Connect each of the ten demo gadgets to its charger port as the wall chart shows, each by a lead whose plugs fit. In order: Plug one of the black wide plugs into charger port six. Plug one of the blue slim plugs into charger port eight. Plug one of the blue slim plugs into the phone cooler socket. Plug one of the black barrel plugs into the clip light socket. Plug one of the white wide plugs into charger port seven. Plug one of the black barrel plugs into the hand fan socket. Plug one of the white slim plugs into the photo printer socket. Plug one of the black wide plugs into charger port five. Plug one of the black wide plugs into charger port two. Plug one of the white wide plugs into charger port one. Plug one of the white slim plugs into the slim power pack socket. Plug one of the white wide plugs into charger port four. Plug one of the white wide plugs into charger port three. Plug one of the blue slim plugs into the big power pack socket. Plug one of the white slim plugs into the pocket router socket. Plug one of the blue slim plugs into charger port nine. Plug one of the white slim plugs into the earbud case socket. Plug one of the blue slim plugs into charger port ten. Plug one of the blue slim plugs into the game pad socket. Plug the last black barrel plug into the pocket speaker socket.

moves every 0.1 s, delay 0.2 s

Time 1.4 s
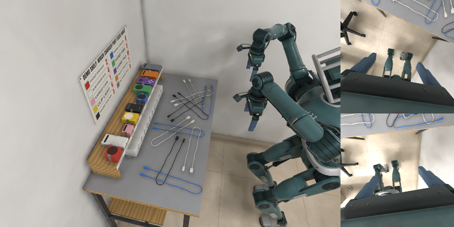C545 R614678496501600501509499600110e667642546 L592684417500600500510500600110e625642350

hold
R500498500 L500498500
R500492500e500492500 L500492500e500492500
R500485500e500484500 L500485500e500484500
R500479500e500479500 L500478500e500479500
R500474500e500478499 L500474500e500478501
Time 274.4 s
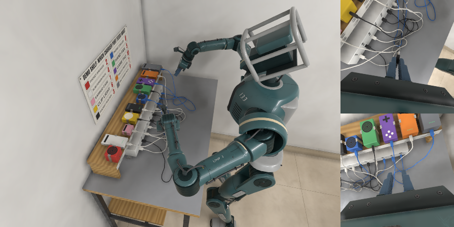C545 R514710544455589510523501597025e610666562 L497724436492586550599500516009e520672334

L464506464499464500500e509499486
L464507464500464500500
L463506465500464500500
L464506465499465499500
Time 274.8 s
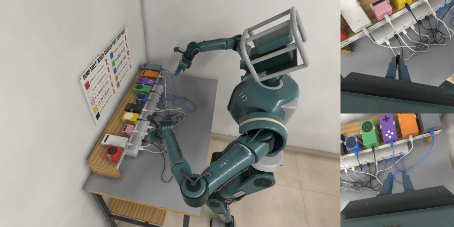C545 R514710544455589510523500597025e610666562 L482725420469587538578500562009e525672328

L465507466499466500500
L466508469500469500500
L467513481500478500500
L469517493500488500500e490505516
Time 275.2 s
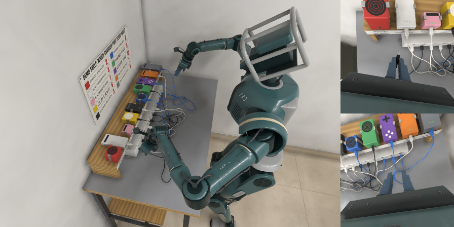C545 R514710544455589510523500597025e610666562 L466728405455587518538500592009e524674328

L472516501500495500500
L475510504
L486506504
L495502502
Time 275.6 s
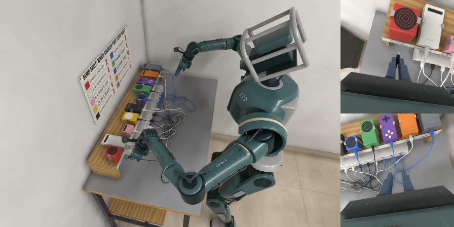C545 R514710544455589510523500597025e610666562 L454734403453588511522500598009e520676335

hold
hold
hold
hold
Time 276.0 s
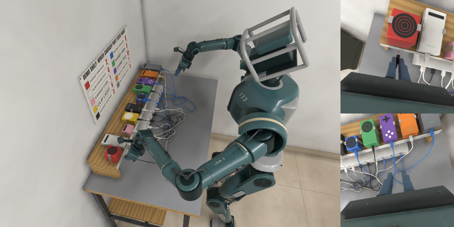C545 R514710544455589510523500597025e610666562 L451735403453588511522500597009e520676336

hold
L497498498500499501500
L494496497500499502500
L493497498
L494499500
L496500501
L496500501
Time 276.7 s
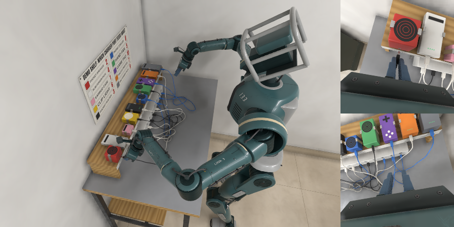C545 R514710544455589510523500597025e610666562 L449734402451587510521500598009e520676337

L495500501
L494500502
L492500502
L490500502
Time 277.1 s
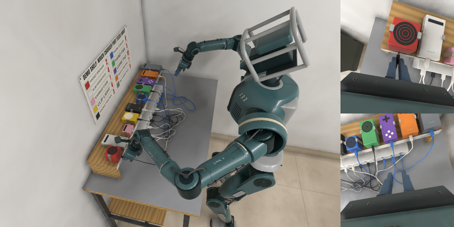C545 R514710544455589510523500597025e610666562 L447734403452587510521500598009e519676338

L489500502
L489500502
L491500502
hold
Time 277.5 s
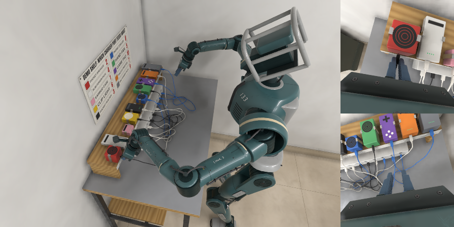C545 R514710544455589510523500597025e610666562 L445734403453588510521500598009e518676340

hold
L498500500
L502500499
L503500499
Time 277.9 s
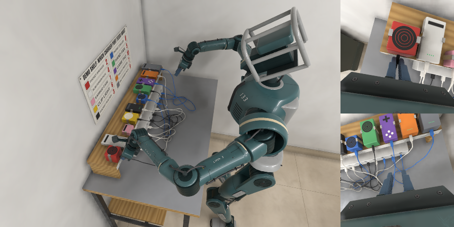C545 R514710544455589510523500597025e610666562 L445734403453587510522501598009e518676340

L503500500
hold
hold
L501500500500500500500
hold
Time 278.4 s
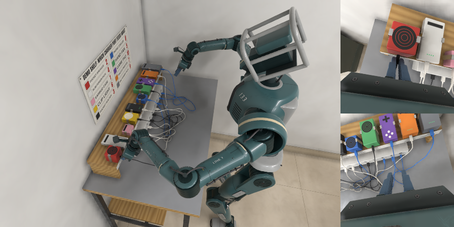C545 R513710544455589510523500597025e610666562 L445734403451586511522500598009e519677339

hold
hold
L500500500500500500500
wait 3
L500500500500500500513
hold
hold
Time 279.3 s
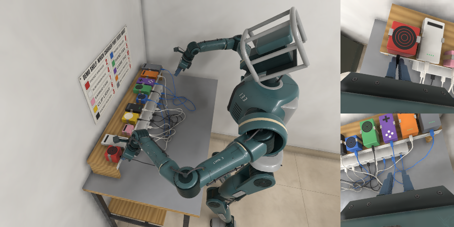C545 R514710544455589510523500597025e610666562 L445734403451586511522500598009e519677339

hold
hold
hold
L509487498500500499500
L519474495
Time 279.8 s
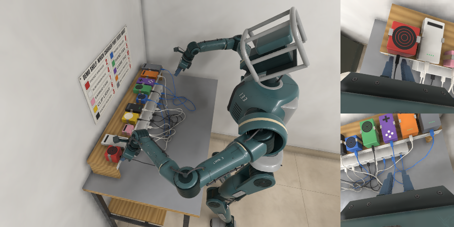C545 R514710544455589510523500597025e610666562 L445734403451586511522500598022e519677339

L530469493
L538472491
L544473490
L549475489500500499529e518487474
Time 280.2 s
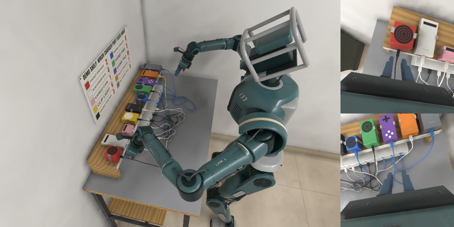C545 R514710544455589510523500597025e610666562 L455724401451587511522500598022e523672330

L551476489e519486475
L549476489
L542480490
L532485492
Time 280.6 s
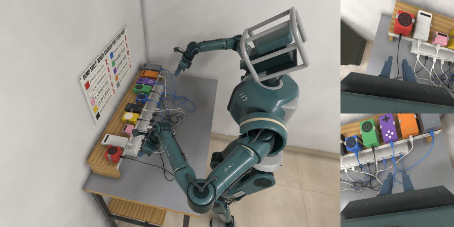C545 R514710544455589510523501597025e610666562 L475713396451587511522500598036e531667319

L518492496
hold
hold
hold
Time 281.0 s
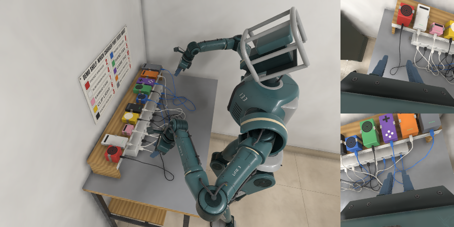C545 R514710544455589510523500597025e610666562 L486707394451587511522500598051e534666316

hold
hold
hold
hold
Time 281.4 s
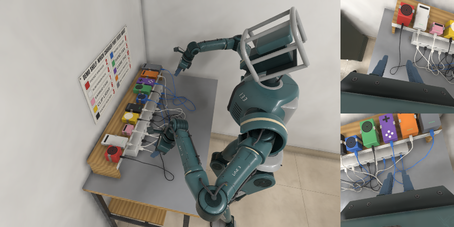C545 R514710544455589510523500597025e610666562 L486708394452587511522500598051e534666316

hold
hold
hold
hold
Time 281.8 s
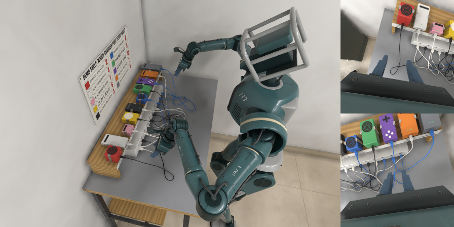C545 R514710544455589510523500597025e610666562 L486708394452587511522500598051e534666316

hold
hold
hold
hold
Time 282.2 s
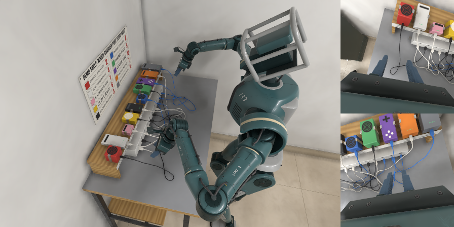C545 R514710544455589510523500597025e610666562 L486708394452587511522500598051e534666316

done
